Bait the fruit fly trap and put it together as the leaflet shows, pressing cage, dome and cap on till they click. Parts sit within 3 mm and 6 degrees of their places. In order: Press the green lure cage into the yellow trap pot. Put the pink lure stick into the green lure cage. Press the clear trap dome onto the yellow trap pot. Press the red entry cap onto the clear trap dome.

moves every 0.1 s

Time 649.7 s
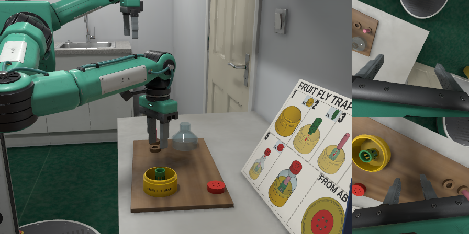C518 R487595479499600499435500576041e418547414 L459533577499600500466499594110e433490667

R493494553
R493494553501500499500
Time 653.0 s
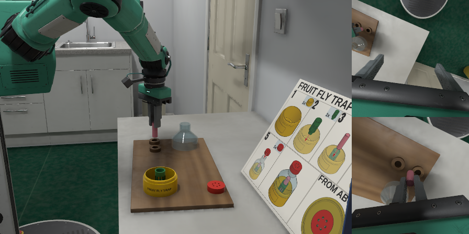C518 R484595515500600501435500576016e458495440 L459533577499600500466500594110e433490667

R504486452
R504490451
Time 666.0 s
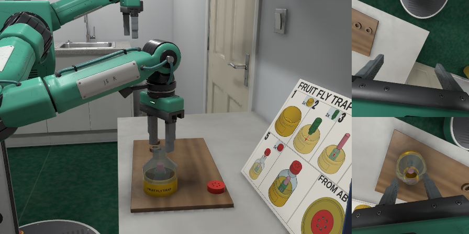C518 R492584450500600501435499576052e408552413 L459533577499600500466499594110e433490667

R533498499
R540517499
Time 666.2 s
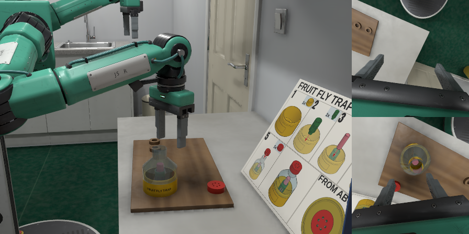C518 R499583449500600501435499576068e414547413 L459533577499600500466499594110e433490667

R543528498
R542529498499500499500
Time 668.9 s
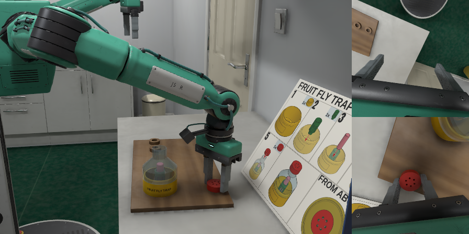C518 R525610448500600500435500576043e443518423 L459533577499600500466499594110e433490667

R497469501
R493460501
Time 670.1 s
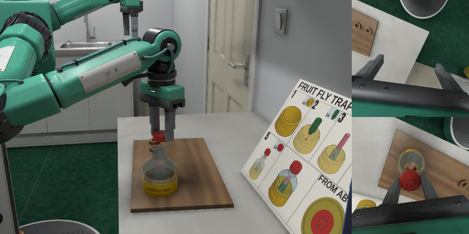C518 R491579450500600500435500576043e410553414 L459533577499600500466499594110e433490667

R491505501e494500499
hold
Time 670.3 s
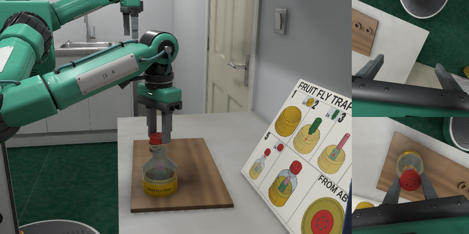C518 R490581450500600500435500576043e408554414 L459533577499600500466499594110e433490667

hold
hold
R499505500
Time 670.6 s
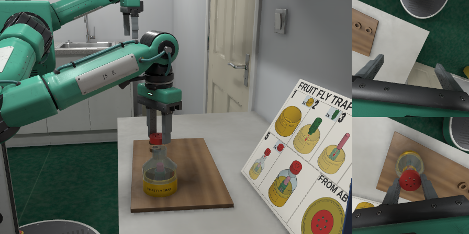C518 R490581450500600500435500576043e408554414 L459533577499600500466499594110e433490667

R500511500
R500511500
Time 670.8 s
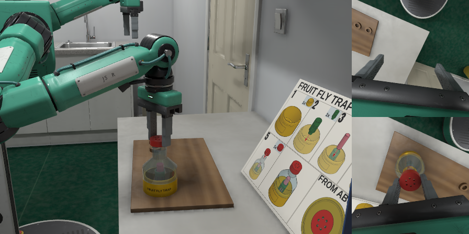C518 R490583450500600500435500576043e407554414 L459533577499600500466499594110e433490667

R499508501
R499506501499501499500
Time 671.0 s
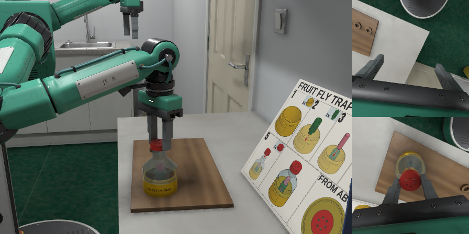C518 R490585450500600500435500576043e407554414 L459533577499600500466499594110e433490667

R499506501
hold
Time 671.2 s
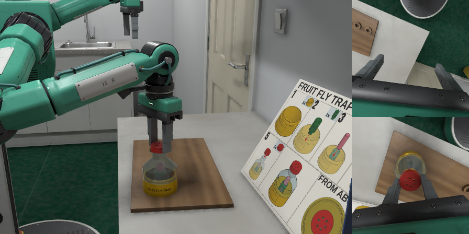C518 R490587450500600499436501577043e407555414 L459533577499600500466499594110e433490667

R498500500
hold
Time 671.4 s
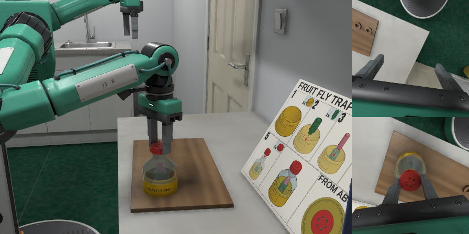C518 R490587450500600500436501577043e406555414 L459533577499600500466499594110e433490667

hold
R499503501
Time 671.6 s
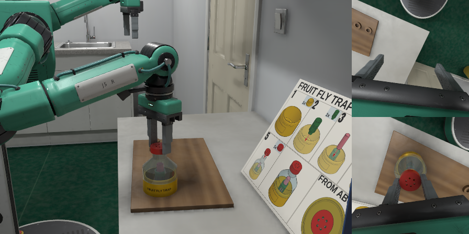C518 R490587450500600500436501576043e406555414 L459533577499600500466499594110e433490667

R499507501
R499510501
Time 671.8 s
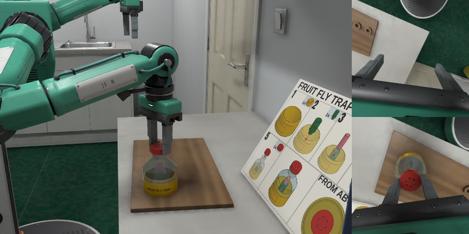C518 R490587450501600499436501576043e406555414 L459533577499600500466500594110e433490667

R499512500
hold
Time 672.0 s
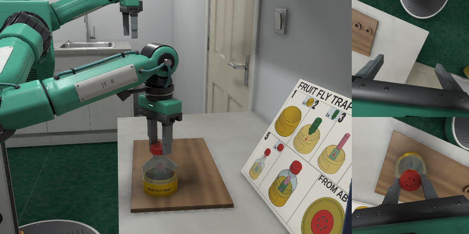C518 R490588450501600499436501576043e407555414 L459533578499600500466500594110e433490667

hold
R498507500
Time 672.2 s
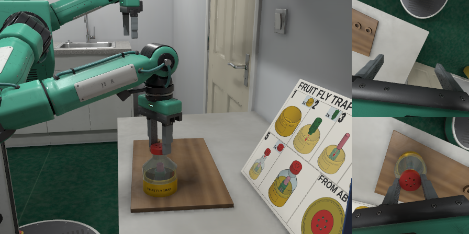C518 R490588450501600499436501576043e407555414 L459533577499600500466500594110e433490666

R498503500
R498499500
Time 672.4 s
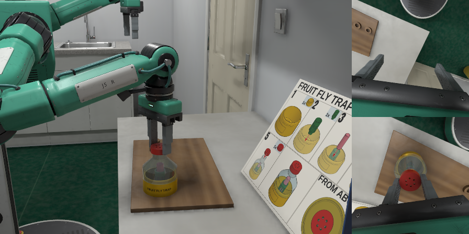C518 R490587450500600500436500576043e406555414 L459534577499600500466499594110e433490666

R498497501
R498496501
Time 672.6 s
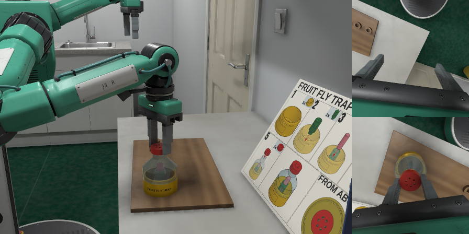C518 R490587450500600500436500576043e406555414 L459533577499600500466499594110e433490667

hold
hold
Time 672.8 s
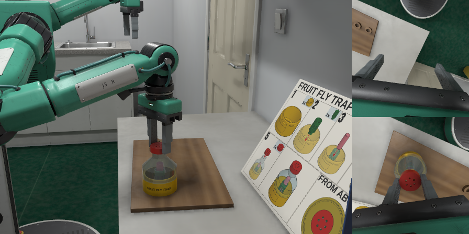C518 R490587450500600500436501576043e406555414 L459533577499600500466499594110e433490667

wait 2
R499499500
R499500500500500500517
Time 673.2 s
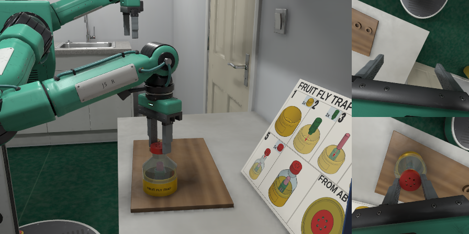C518 R490587450500600500436501576043e406555414 L459533577499600500466499594110e433490667

R499500501
hold
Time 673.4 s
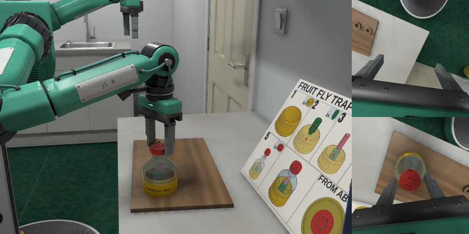C518 R490587450500600500436500577060e406555414 L459533577499600500466499594110e433490667

hold
R498498500
R498491500
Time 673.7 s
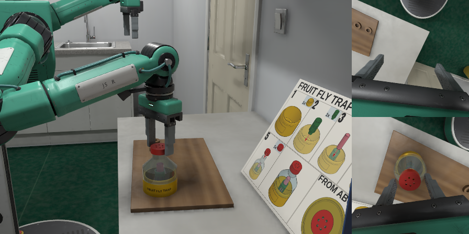C518 R490587450500600500436501576060e406555414 L459533577499600500466499594110e433490667

R498482501500500500540
R495470504500500500540e506489498
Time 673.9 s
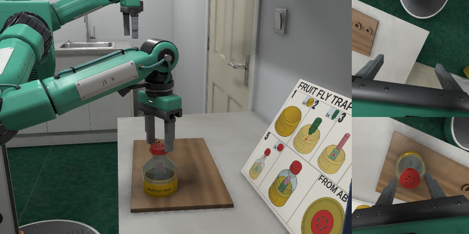C518 R490584450500600500436500576072e407555414 L459533577499600500466499594110e433490667

R491462507500500500538e505482496
R483463514e503486497
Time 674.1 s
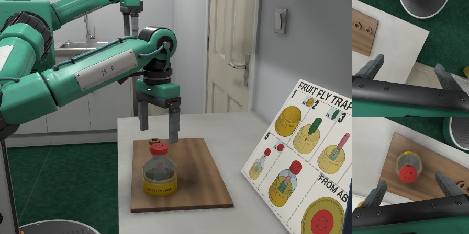C518 R489576451500600500436500577110e408551413 L459533577499600500466499594110e433490667

R478469518e500490497
R479478516e498491497
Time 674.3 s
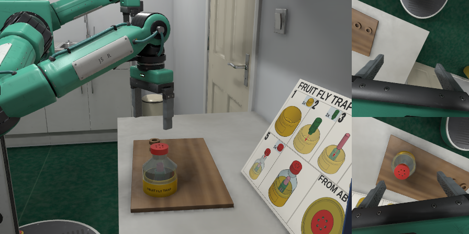C518 R484570455501600500436501576110e408550413 L459533577499600500466499594110e433490667

R485486512e499494498
R492493506e500497499
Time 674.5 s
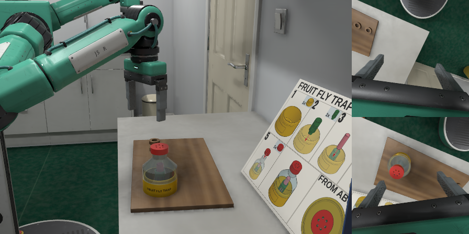C518 R481567457500600500436501576110e407548412 L459533577499600500466499594110e433490667

hold
hold
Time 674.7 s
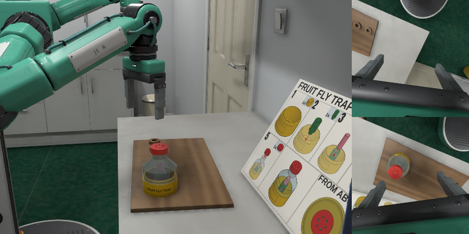C518 R481566458500600500436500576110e407548412 L459533577499600500466499594110e433490667

hold
hold
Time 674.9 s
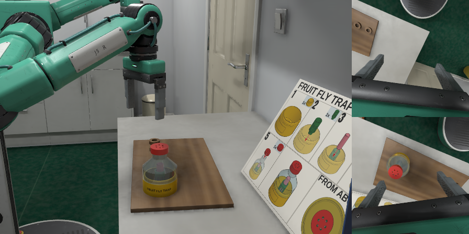C518 R481566457500600500436500576110e407548412 L459533577499600500466499594110e433490667

hold
hold
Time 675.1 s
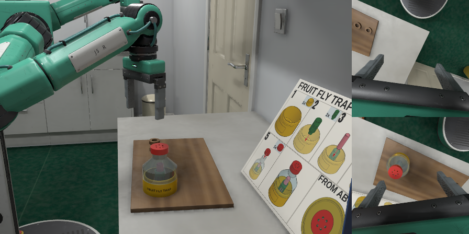C518 R481566458500600500436500576110e407548412 L459533577499600500466499594110e433490667

hold
hold
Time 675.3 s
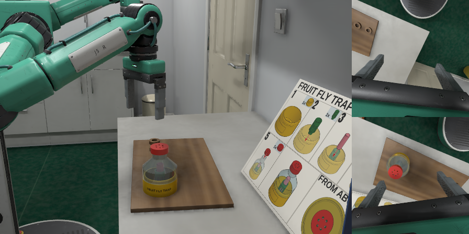C518 R481566457500600500436500576110e407548412 L459533577499600500466499594110e433490667

hold
hold
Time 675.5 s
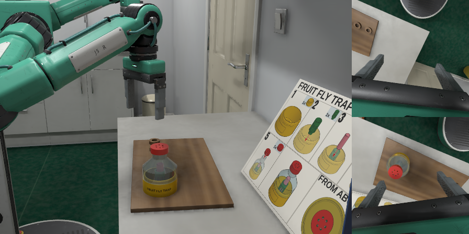C518 R481566457500600500436500576110e407548412 L459533577499600500466499594110e433490667

done
